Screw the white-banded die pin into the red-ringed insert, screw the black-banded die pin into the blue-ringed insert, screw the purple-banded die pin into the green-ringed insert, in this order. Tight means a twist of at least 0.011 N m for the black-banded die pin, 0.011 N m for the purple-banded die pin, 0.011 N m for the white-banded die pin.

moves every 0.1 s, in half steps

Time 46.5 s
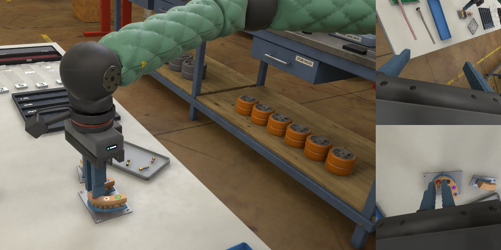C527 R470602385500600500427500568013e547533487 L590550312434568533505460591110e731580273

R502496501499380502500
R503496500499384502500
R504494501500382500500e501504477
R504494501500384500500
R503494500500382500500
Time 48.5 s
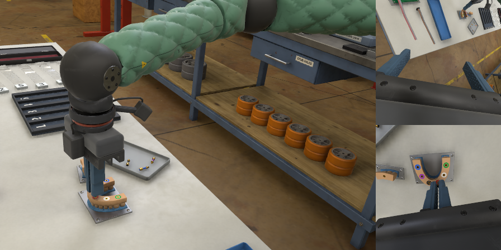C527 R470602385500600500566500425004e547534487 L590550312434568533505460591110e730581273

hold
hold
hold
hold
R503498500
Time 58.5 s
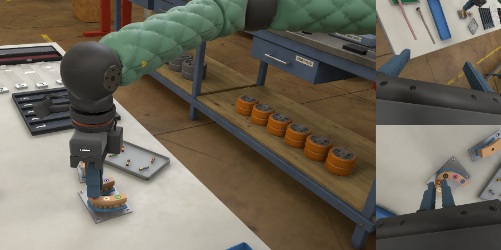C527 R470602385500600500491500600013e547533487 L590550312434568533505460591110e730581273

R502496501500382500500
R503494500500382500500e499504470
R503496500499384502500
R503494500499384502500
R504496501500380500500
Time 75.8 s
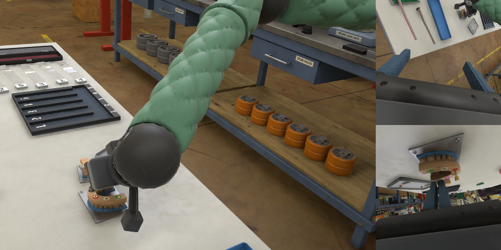C527 R473602397463565566413501450004e547524470 L590550312434568533505460591110e730581273

hold
R501492498500500503510
R501492498500500503508
R503492500
hold
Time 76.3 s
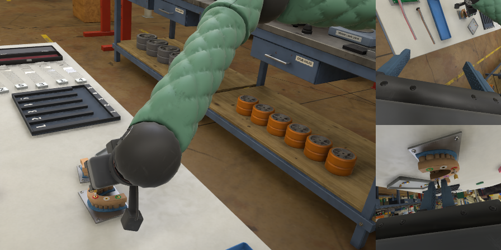C527 R473601397462565566413500450012e547524470 L591550312434568533505460591110e730581273

R502496501497494497500
R502496501490486494500
R503494503482474487500
R503494505473462479500
R503494505470452474500
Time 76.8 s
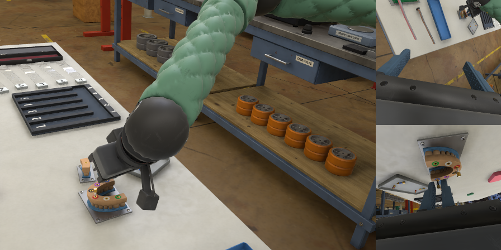C527 R473601397458578547426500433012e547522481 L590550312434568533505460591110e730581273

R502496504471444470500
R502498501476436466500
R502498501479426463500
R502498501484422463500e507510551
R502498501490418462500
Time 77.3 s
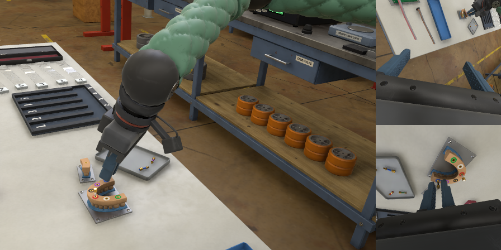C527 R473601397469595508479501402012e548523503 L590550312434568533505460591110e730581273

R500498500494414464500
R500498500499414467500 L504496498
R502500501505412470497
R503498500509414474500
R503496500510420479500e493510444
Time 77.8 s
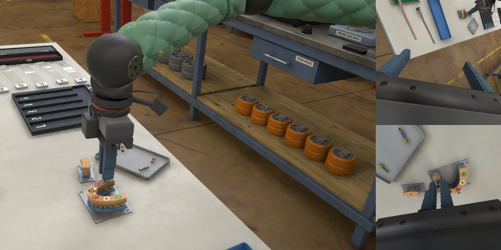C527 R473602398496600498552500415009e548526503 L590550312434568533505460591110e730581273

R503498500509442487497
hold
L503496503
R502496501500500500500
R502496501500500500497
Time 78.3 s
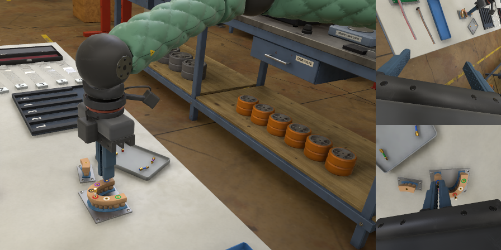C527 R473602398501600500567500426005e548526500 L590550312434568533505460591110e730581273

hold
R503496500
R503496500500500500506
L503496500
R503496500500502500500
R503496500500534503500
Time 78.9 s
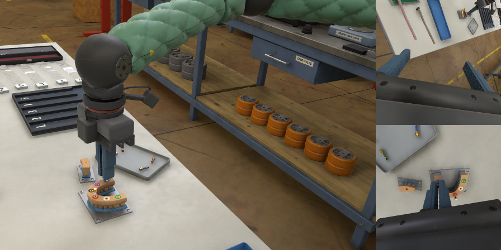C527 R473602398501600500567500426005e547526499 L590550312434568533505460591110e730581273

R503496500500578503500
R503496500500608500500
R503496500500616500500e497502473
R503496500500618500500
R503496500500618500500
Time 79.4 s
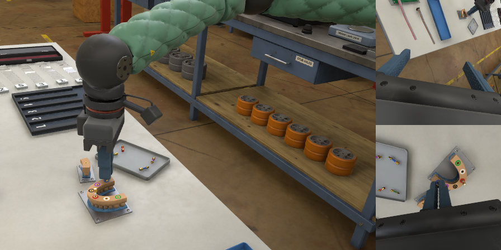C527 R473602398500600501496501400005e547525499 L590549312434568533505460591110e730580273

R504496501500616500500
R503496500500616500500e498502477
R503496500500618500500
R503496500502616501500
R503496500502616501500
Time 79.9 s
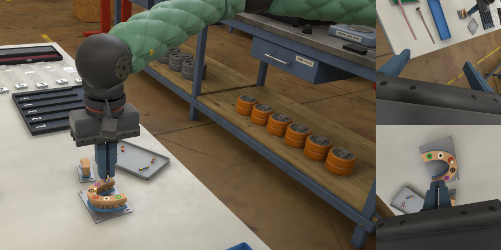C527 R473602398501600500407501462005e547524499 L591550312434568533505460591110e731581273

R503496500500618503500e497502476
R503496500499620502500
R503496500500616500500
R503496500500616500500e497500473
R503496500502618501500
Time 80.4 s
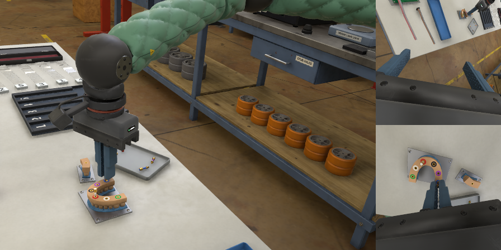C527 R473602398501600500415500552005e548523499 L590550312434568533505460591110e730581273

R503496500502620501500
R503496500500618500500 L503498500
R503496500500616500500e498504477
R502496501500616500500
R502496501502620501500
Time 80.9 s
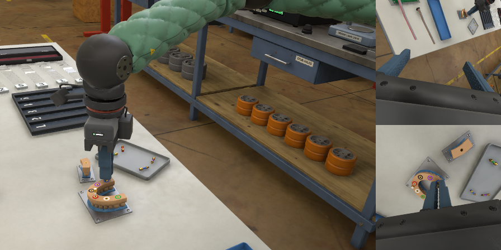C527 R473602398500600500502500600005e548521499 L590550312434568533505460591110e730581273

R502496501502618501500e498500475
R503496500502618501500
R503496500500614500510
R503496500500550500508
R502496501500460500500e498506477
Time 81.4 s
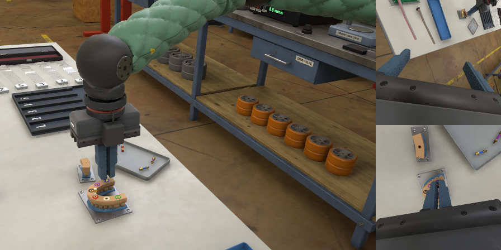C527 R473602398500600500585500552013e548520498 L590550312434568533505460591110e730581273

R502496501500402500500
R503494500500386500500
R504496501500382500500
R504496501500382500500
R503496500499384502500e497510479
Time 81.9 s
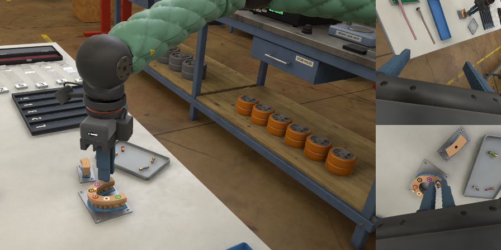C527 R473602398500600500507500600013e548522499 L590550312434568533505460591110e730581273

R503494500499380502500
R503494500500382500500
R503496500500380500500
R503496500500382500500
R503496500500384500500e497512476
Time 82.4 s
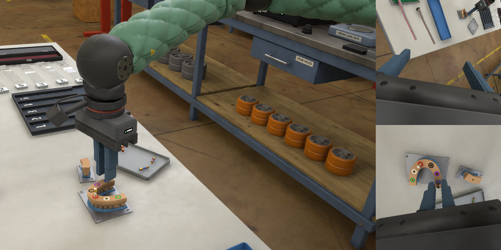C527 R473602398500600500416500555013e548523499 L590550312434568533505460591110e730581273

R503496500500382500500
R503496500500382500500
R504496501500382500500
R503496500500384500500e497512476
R502496501500384500500
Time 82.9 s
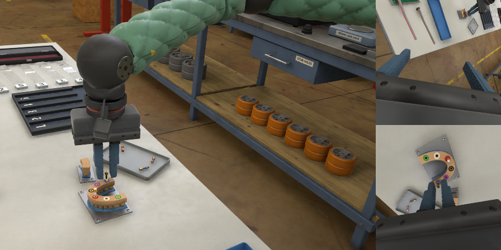C527 R473602398500600500411500455013e548524500 L590550312434568533505460591110e730581273

R503496500500384500500
R504496501500382500500e499512480
R503494500500384500500
R503494500500382500500
R503496500500384500497e497510476
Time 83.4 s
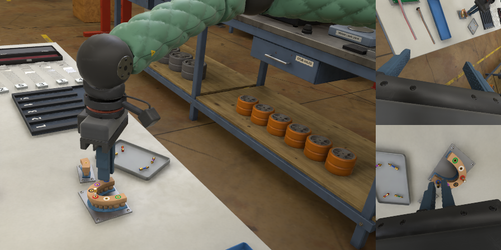C527 R473602398500600500483500401013e548526500 L590550312434568533505460591110e730581273

R504496501500382500500
R502496501500386500500
R502496501500416500500
R503496500500460500497
R503494500500490500500
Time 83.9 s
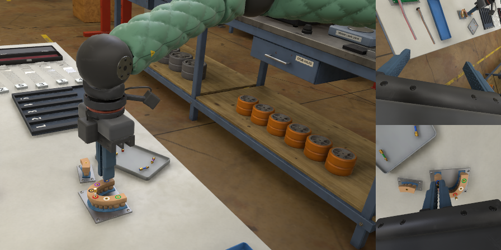C527 R473602398500600500567500426005e548526500 L590550312434568533505460591110e731581273

R503494500500500500497
hold
hold
R503494500500500500506
hold
R503494500500532500500
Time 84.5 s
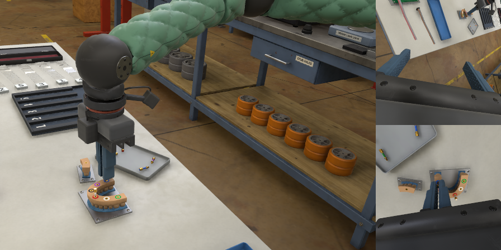C527 R473602398500600500566500425004e547527500 L590550312434568533505460591110e730581273

R503494500502578501500e498500475
R503494500502608501500
R503494500500616500500
R503494500500616500500
R503494500500616500500e498502477 Le492506503
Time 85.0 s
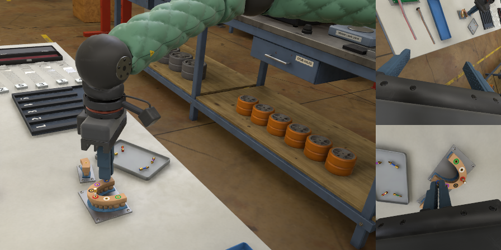C527 R473602398500600500476501403005e547526500 L590550312434568533505460591110e731581273

R503494500502620501500
R503494500500616503500
R503494500499616502500e497504479
R503494500500616500500
R503494500500618500500
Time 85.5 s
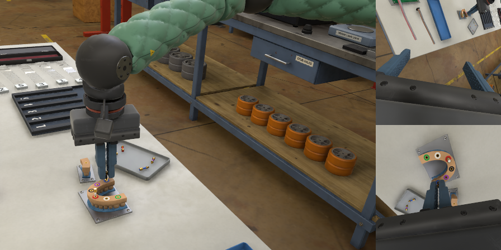C527 R473602398501600500404501472005e547524499 L590550312434568533505460591110e731580273

R503494500502618501500e498500475
R503494500500616500500
R503494500500616500500
R503494500500618500500
R503494500502616501500e498500475
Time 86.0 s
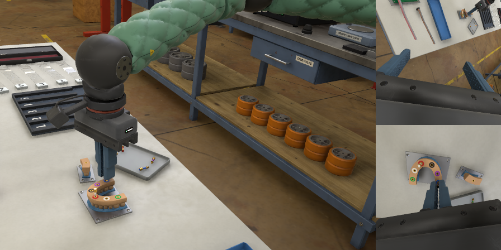C527 R473602398501600500428501569005e548523499 L590550312434568533505460591110e730581273

R503494500502620501500
R503494500502618501500
R502494501500616500500
R502494501500616500500e497500473
R502494501502618501500
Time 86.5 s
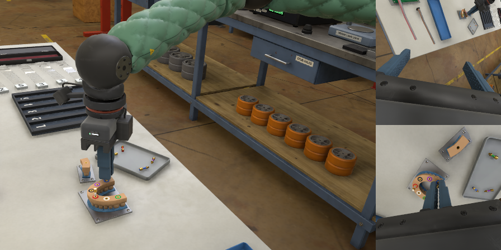C527 R473602398501600500523500597005e548522499 L590550312434568533505460591110e730581273

R503494500502618501500
R503494500500618500500
R503494500500616500510e498500475
R503494500500552500508
R503494500502460501500
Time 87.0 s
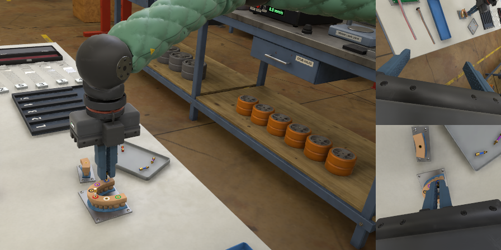C527 R473602398500600500583500556013e548520498 L590550312434568533505460591110e730581273

R502494501500402500500
R502496501500384500500
R503498503500382500500e497516479
R504496501499382502500
R503496500499382502500
